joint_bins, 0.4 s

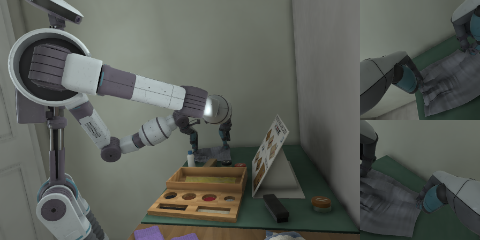R joints 78 3 -88 49 76 -40 -6, 832 190 65, 1 -1 -100, 62 78 0, 0, tips 20 47 153, 26 65 155, 9 56 79. L joints 26 21 -19 103 -8 -97 70, 669 290 63, 5 -4 -100, -60 -80 0, 0, tips 22 -50 152, 25 -69 153, 9 -56 78. Torso joints 560. Base. Camera 72 -1059 475, 36 92 -15, 92 -38 -13

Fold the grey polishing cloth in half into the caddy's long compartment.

130 129 129 131 129 125 126 0 128 128 128 128 128 128 128 128 128 129 128 129 131 129 124 126 0 128 128 128 128 128 128 128 128 128 128 128 128 128
